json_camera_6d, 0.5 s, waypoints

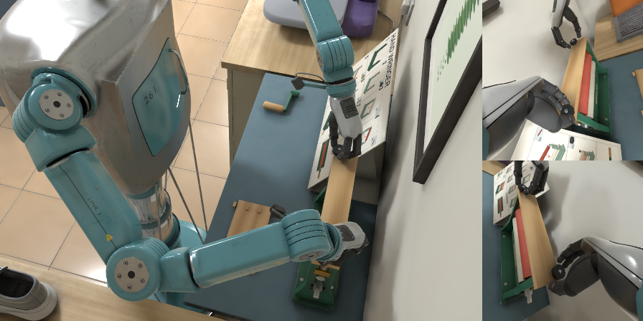R 190 189 982, 0 59 80, 90 -35 26, 40, tips 15 19 124, 24 75 125, 6 74 125. L 228 -28 1145, -1 60 80, -44 -72 53, 20, tips 18 -29 124, 24 -65 126, 5 -63 125. Base. Camera 1145, 0 -60 -80
{"right": {"position": [0.190, 0.189, 0.982], "rotation": [-0.435, -0.724, 0.536, 0.901, -0.349, 0.259], "gripper": 0.040, "thumb": [0.015, 0.019, 0.124], "index": [0.024, 0.075, 0.125], "middle": [0.006, 0.074, 0.125]}, "left": {"position": [0.228, -0.028, 1.145], "rotation": [-0.900, 0.343, -0.269, -0.436, -0.724, 0.535], "gripper": 0.020, "thumb": [0.018, -0.029, 0.124], "index": [0.024, -0.065, 0.126], "middle": [0.005, -0.063, 0.125]}, "base": [0.000, 0.000, 0.000]}

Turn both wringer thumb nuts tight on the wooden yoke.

{"right": {"position": [0.169, 0.161, 0.957], "rotation": [-0.494, -0.728, 0.475, 0.870, -0.412, 0.273], "gripper": 0.040, "thumb": [0.015, 0.019, 0.124], "index": [0.025, 0.075, 0.125], "middle": [0.006, 0.074, 0.125]}, "left": {"position": [0.228, -0.028, 1.145], "rotation": [-0.904, 0.337, -0.263, -0.427, -0.728, 0.536], "gripper": 0.019, "thumb": [0.018, -0.028, 0.124], "index": [0.024, -0.066, 0.126], "middle": [0.005, -0.064, 0.125]}, "base": [0.000, 0.000, 0.000]}
